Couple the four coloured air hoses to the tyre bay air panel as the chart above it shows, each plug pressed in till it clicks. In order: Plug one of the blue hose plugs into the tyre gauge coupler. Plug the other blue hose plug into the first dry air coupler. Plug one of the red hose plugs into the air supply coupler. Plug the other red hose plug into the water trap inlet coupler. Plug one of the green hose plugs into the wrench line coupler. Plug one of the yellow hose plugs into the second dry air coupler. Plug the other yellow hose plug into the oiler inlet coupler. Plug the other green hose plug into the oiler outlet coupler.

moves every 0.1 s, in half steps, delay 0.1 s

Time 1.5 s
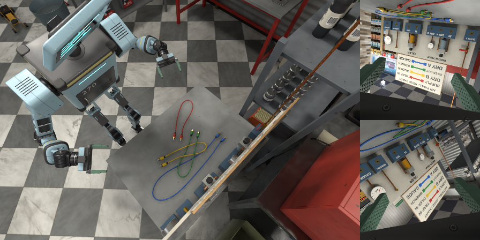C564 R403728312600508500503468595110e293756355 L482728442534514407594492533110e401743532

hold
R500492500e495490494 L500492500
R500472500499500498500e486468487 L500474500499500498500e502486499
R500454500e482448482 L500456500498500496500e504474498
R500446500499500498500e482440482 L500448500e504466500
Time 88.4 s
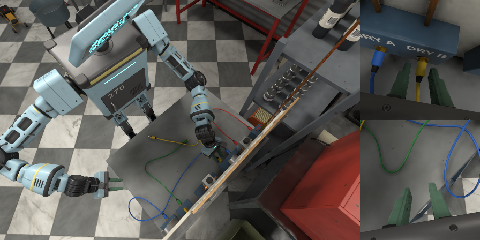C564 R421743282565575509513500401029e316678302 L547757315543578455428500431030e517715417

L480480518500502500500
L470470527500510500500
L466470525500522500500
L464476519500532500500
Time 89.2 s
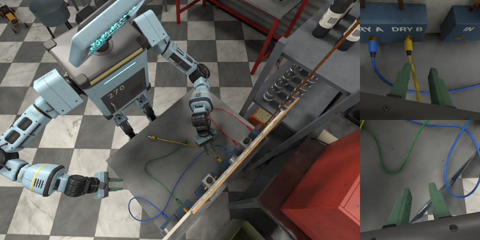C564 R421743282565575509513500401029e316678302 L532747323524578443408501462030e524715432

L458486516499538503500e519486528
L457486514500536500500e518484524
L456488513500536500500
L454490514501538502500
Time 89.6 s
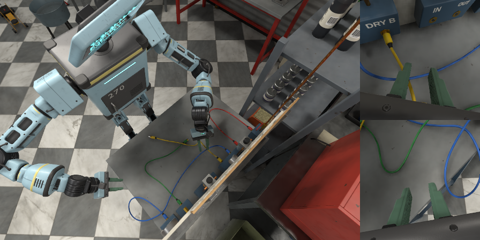C564 R421743282565575509513500401029e316678302 L522744327507578438401501489030e528712437

L455490515501538502500
L452490515498538501500
L452492515498538501500
L452494515501538502500
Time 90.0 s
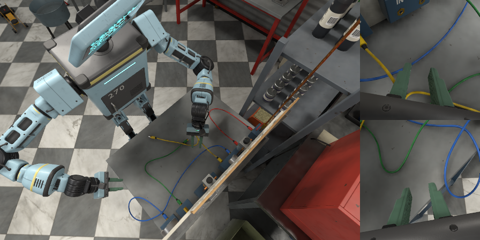C564 R421743282565575509513500401029e316678302 L512742330489578439402501518030e529710440

L454496514501536502500
L455496515501536502500
L453498516500538500500
L453500516500538500500
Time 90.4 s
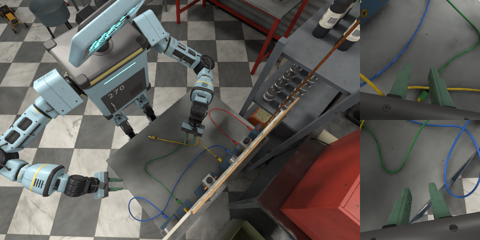C564 R421743282565575509513500401029e316678302 L502741334473579445411501545030e530709440

L453502519501538502500
L453502519501536502500
L454504518499536503500
L454504518499538503500
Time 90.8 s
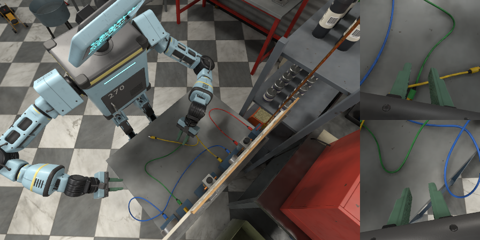C564 R421743282565575509513500401029e316678302 L491742338458579455427500568030e530710439

L454506518500538500500
L456508517500536500500
L457510519500536500500e497498481
L457510519500538500500
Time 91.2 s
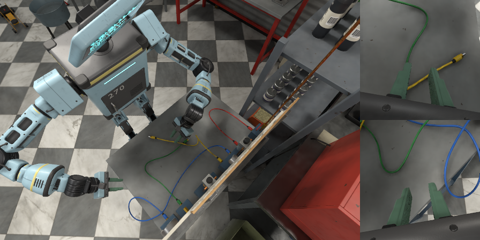C564 R421743282565575509513500401029e316678302 L481744342447579468449501586030e529710435

L458510520500538500500
L457512519501536502500
L458514520501536502500
L460516519500538500500
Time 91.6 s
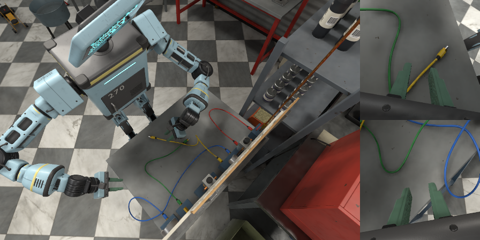C564 R421743282565575509513500401029e316678302 L472747347440579485476500597030e526711430

L462516518500538500500
L462516518500538500500
L463518520500536500500
L466520518500534500500
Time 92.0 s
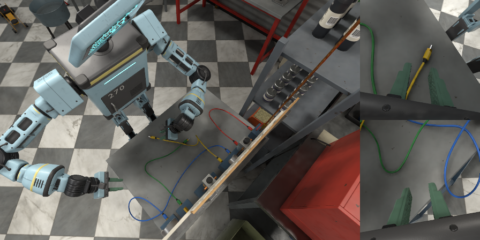C564 R421743282565575509513500401029e316678302 L463751351439579503505500600030e523712423

L476520514501528502500
L482518509500520500500
L487520506500510500500
L491520504
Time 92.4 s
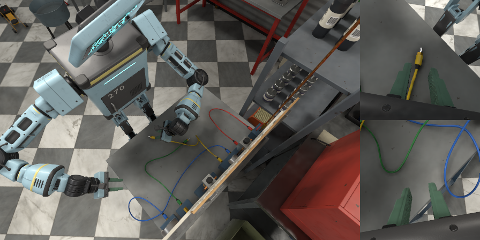C564 R421743282565575509513500401029e316678302 L459755353440579512520500598030e520714420

hold
hold
L500500500
hold
L498506501
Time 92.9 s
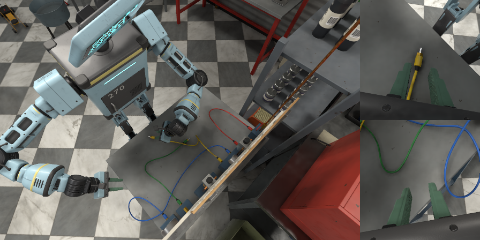C564 R421743282565575509513500401029e316678302 L458757353440579512520500598030e519715420

L491518501
L482530502
L478542503
L478544503499500498500
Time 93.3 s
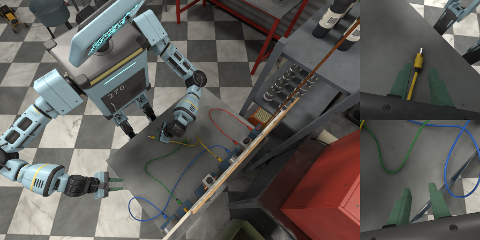C564 R421743282565575509513500401029e316678302 L456762354440579512520500598030e517718420

L482536502e489508498
L488524500
L494514502
L497508502
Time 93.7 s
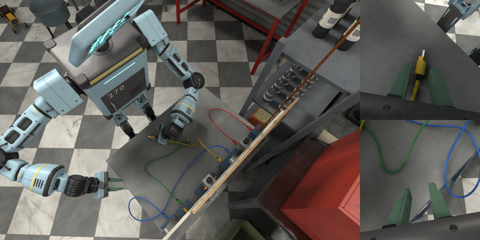C564 R421743282565575509513500401029e316678302 L452769354440579512520500598030e515719419

hold
L500500500500500500470
hold
hold
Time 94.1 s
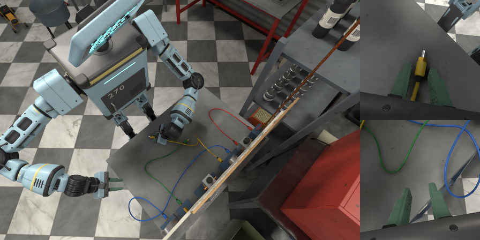C564 R421743282565575509513500401029e316678302 L452769354440579512520500598016e514720420

hold
hold
hold
L502480499
L502460496500496500500
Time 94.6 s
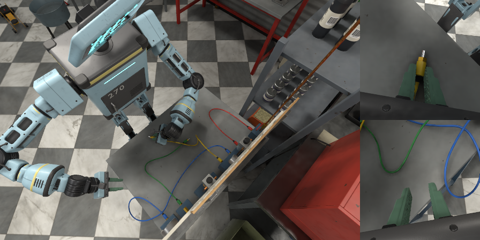C564 R421743282565575509513500401029e316678302 L452768354440579512520500598015e515719419

L506454491500482500500
L508458487502470499500
L512458485500464500500
L515462483500462500500
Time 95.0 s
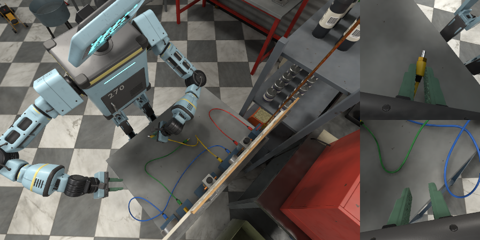C564 R421743282565575509513500401029e316678302 L454758352439579500501500600015e519717423

L519466478500462500500
L522468476500462500500
L526470473500462500500
L527474472500464500500
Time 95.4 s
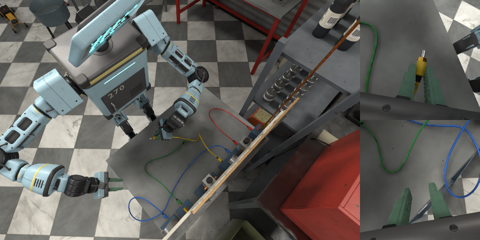C564 R421743282565575509513500401029e316678302 L459750347441579483471500596015e522716427

L529478471499464498500
L532482469499462498500
L534484468500462500500
L535486470500462500500
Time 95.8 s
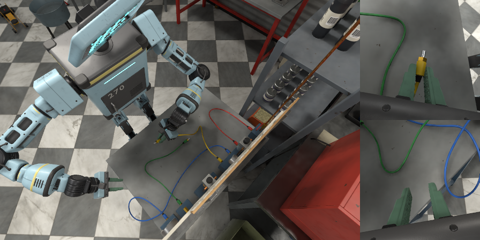C564 R421743282565575509513500401029e316678302 L465746341448579468448500586015e523715429

L537488469499462498500
L537490469499462498500
L537492469500462500500
L538492470502462499500
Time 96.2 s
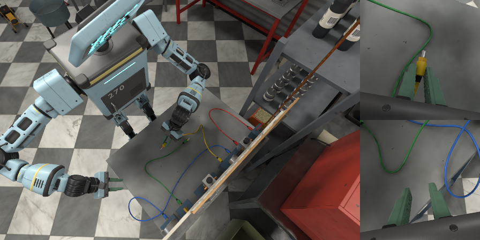C564 R421743282565575509513500401029e316678302 L473744334459579454426500567015e524714430

L538494470502462499500
L538496470499462498500
L538498470499464498500
L540500469499464498500
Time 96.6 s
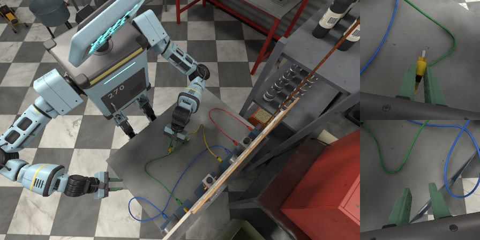C564 R421743282565575509513500401029e316678302 L481742327474579445410500543014e523715429

L540502469500462500500
L539504472500462500500
L537504473501462497500
L539506472501462497500
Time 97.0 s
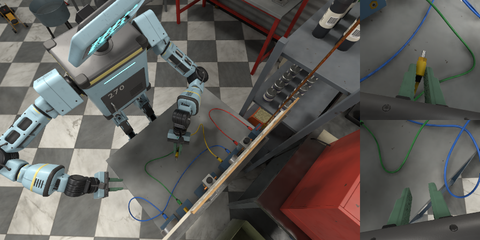C564 R421743282565575509513500401029e316678302 L491743319492579439401500512015e520717425

L539508472500462500500
L538512475500462500500
L536512474499462498500e485502474
L536514474501462497500
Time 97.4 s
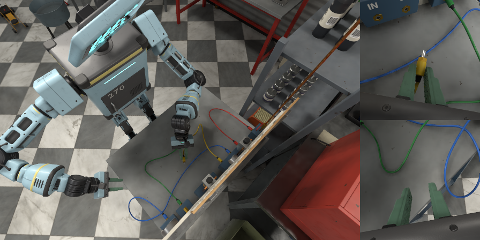C564 R421743282565575509513500401029e316678302 L498745314508579439401499487015e517718421

L537516476501462497500
L535518477499462498500
L533520478500462500500
L531522477500464500500
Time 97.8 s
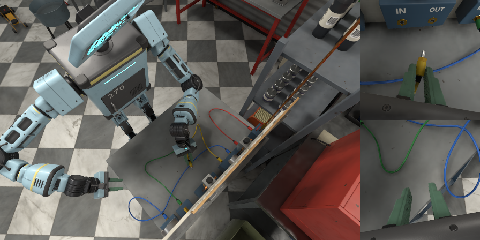C564 R421743282565575508513500401029e316678302 L507749308527579445410500455014e511719413

L530522480501464497500
L530524480501464497500
L527524480500470500500
L524524482500478500500
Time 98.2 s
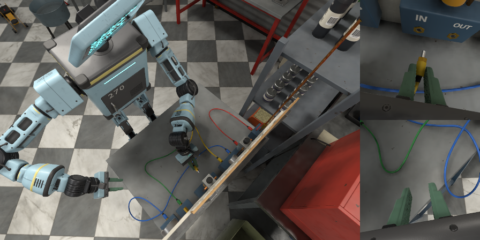C564 R421743282565575508513500401029e316678302 L513754303539579453423500436014e505719407

L519522482
L516520485
L508510490
hold
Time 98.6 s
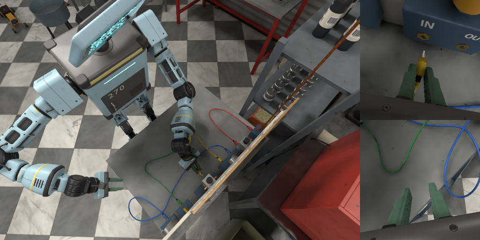C564 R421743282565575509513500401029e316678302 L517759300542579456428500430014e501717402

L500500500
L501500502500498500500
hold
hold
L508494497
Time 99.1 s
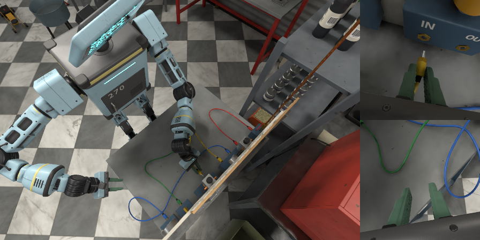C564 R421743282565575509513500401029e316678302 L517759300543579456429500430014e501717401

L515488497
L517486496
L516492495
L512496492
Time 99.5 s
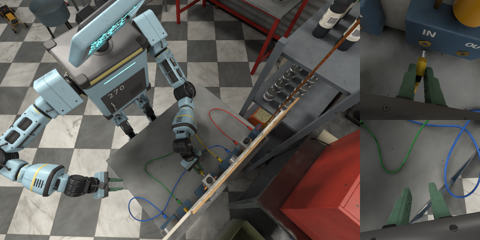C564 R421743282565575509513500401029e316678302 L520757299543579456428500430014e502716401

L509498492
L509498492
L509500492
L509500489
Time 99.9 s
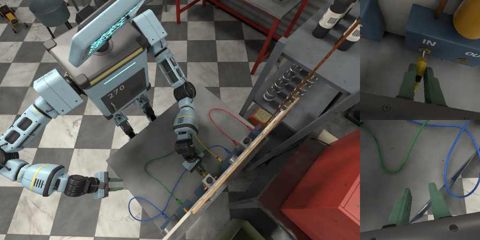C564 R421743282565575509513500401029e316678302 L522756297543579457428500430015e502714399

L514500488
L514500486
L516500485
L520498482
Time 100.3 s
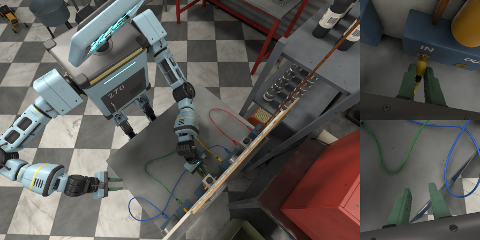C564 R420743283565575508513500401029e316678302 L524756295542580457429500430015e500712396

L523498480
L522498483
hold
hold
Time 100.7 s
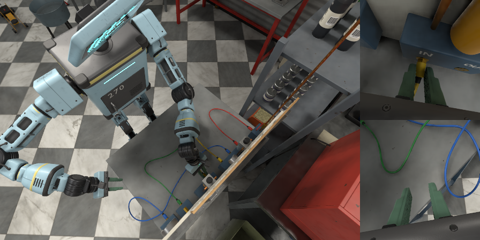C564 R420742283565575508513500401029e316678302 L525756294541581458428500430015e500711395

L510496493495498496500
L503496501
L501496502
L499498503
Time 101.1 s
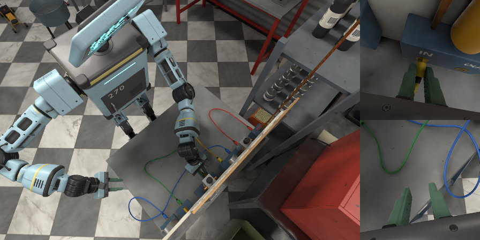C564 R421743282565575509513500401029e316678302 L525756294542580457429500430015e500712396

hold
L499498503
hold
hold
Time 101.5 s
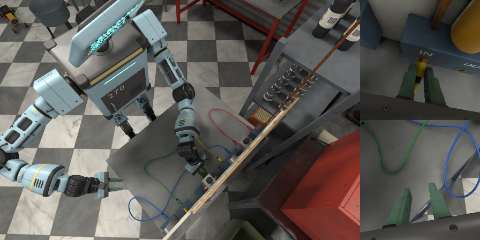C564 R421743282565575509513500401029e316678302 L525756294543579457429500430015e500712396

L500500500500500500500
hold
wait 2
L498500501500500500514
hold
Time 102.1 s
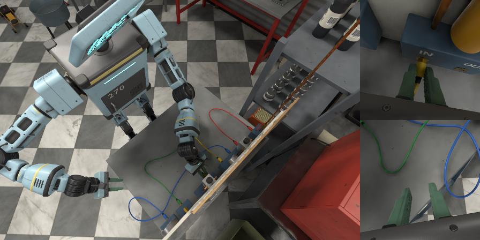C564 R421743282565575509513500401029e316678302 L525756294542579456429500430015e500712396

hold
L501500502
R508498504 L498494508
R527496518500498500500 L488478525
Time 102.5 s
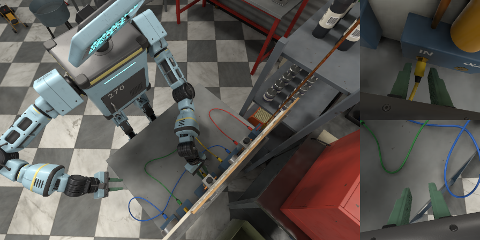C564 R421743282565575509513500401029e316678302 L525756294542579456428500430029e500712396

R548494536500496500500 L479464545499506498500
R565494551500490500500 L484458566499518498500
R573492560500486500500 L492460582500526500500
R577492562500484500500 L503466589500528500500
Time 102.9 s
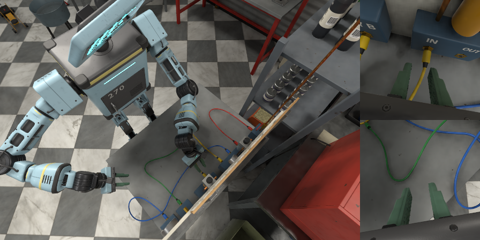C564 R430742289565575512517500401029e321685300 L521750304540579453424500435029e507717407

R578494561498482501500 L511472593499530498500e562506605
R578494561498482501500 L518478596499530498500
R580494563499484498500 L522482596498530501500
R580496563499484498500 L525486596498530501500
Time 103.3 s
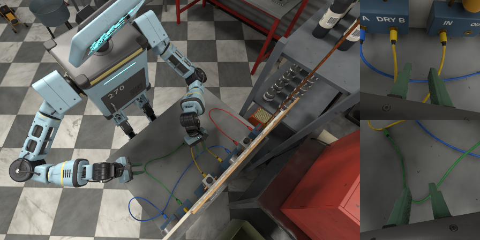C564 R448741303562576520530500405029e337697295 L523743325530578445412501453029e520719430

R577498562500484500500e590534491 L526490598498530501500
R577498562500484500500 L525494596498530501500
R578498561500482500500 L523496597498530501500
R577502562500482500500 L524498599498530501500
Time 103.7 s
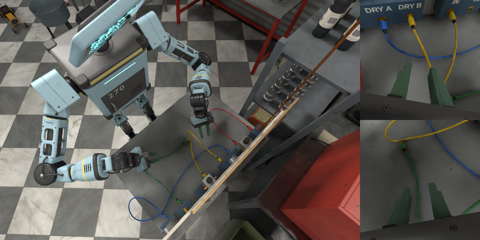C564 R468740319559575528543500410029e362707294 L529741349515577438403500476029e529712462

R577506562500484500500 L524498599498530501500
R577512562500484500500 L524500599498530501500
R576520560500484500500 L524502599498530501500
R568536556499484498500 L523504597498530501500
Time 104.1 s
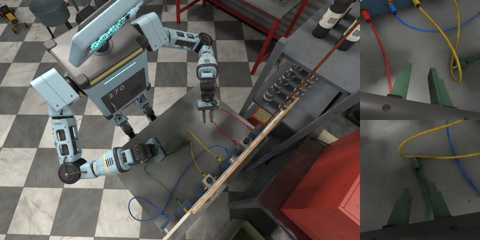C564 R485742333555575536555501416029e383712298 L535741371501576435400500499029e530697487

R558550548499484498500 L522504591497528502500
R538554532500486500500 L520502578497524502500
R521550517500490500500 L515500559498518501500
R507540507 L509502539
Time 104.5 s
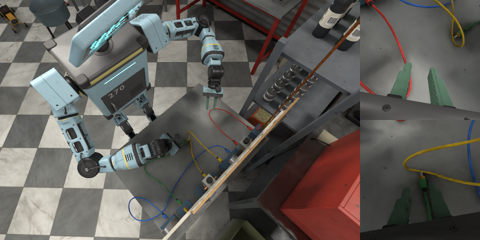C564 R496753342550576542564500423029e394716305 L540742389488575435402500517029e527683499

R501524502 L505502526
R499512498
hold
L500500500
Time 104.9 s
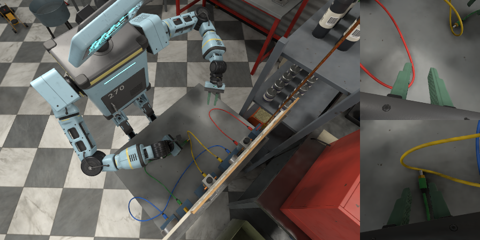C564 R497758342550575542565500424029e394718306 L541743394487575435402500519029e526680501

hold
hold
R506512506500502500500
R514526510500504500500
R520540516500506500500
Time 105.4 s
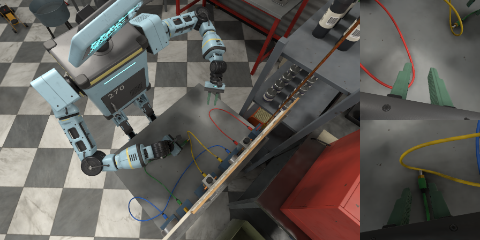C564 R498760343550575542564500423029e395719307 L541742394487575435402500519029e526680501

R523544516500506500500
R518538512500504500500e515508516
R511526509
R508514504
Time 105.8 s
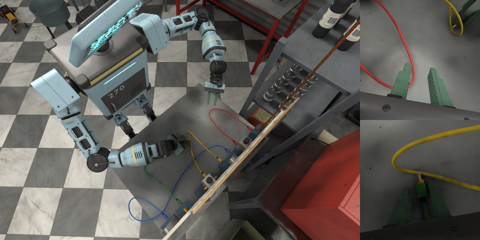C564 R502768346552576540561500421029e398721311 L541742394487575435402500519029e526680501

R502508503
hold
hold
R502500499500500500471
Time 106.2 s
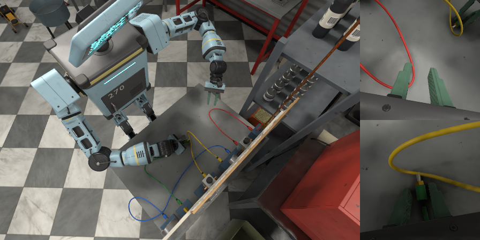C564 R502770346552576540561500421029e398722312 L541742394487575435402500520029e526680501

hold
hold
hold
hold
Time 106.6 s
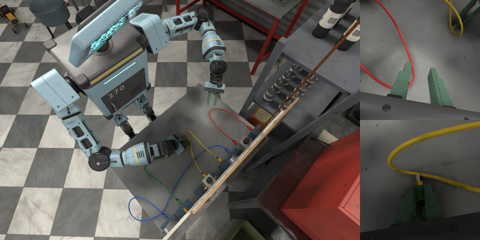C564 R502770346552576540561500421015e399722312 L541743394487575435402500520029e526680501

hold
R499480498500502500500
R499460498500504500500
R501448494500516500500
R503444491500530500500
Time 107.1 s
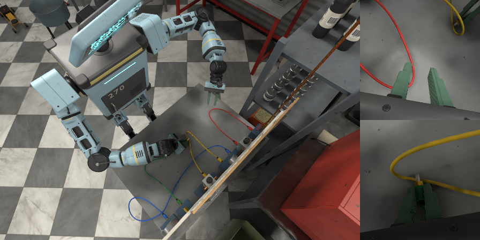C564 R502764346553576538559500419015e398720310 L541742394487575435402500520029e526680501

R502442484500536500500
R501444480500536500500
R502446474500536500500
R502450467500536500500
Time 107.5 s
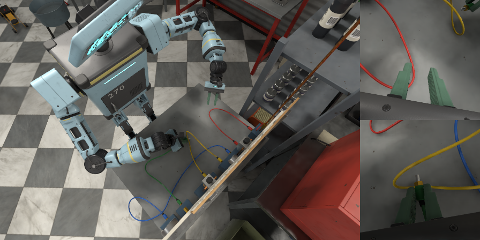C564 R503753343561575525538500408015e396719308 L541742394487575435402500520029e526680501

R500458457500536500500
R499468448498538501500
R498480442498538501500
R498486439500536500500
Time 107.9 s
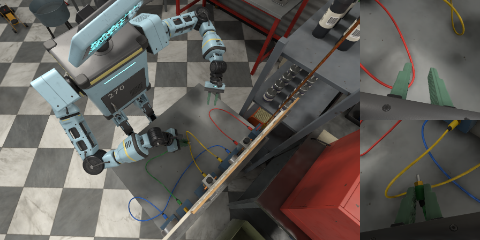C564 R503743332565576505507500400015e395719307 L541743394487575435402500520029e526680501

R499496436500536500500
R498502435500536500500
R497508437500536500500
R495514438498536501500
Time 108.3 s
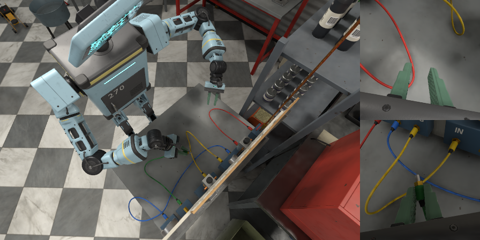C564 R502742318564576487480501402015e394719307 L541743394487575435402500520029e526680501

R499520441498536501500
R503524443499536498500
R507528445499536498500
R510532450500536500500e525504517
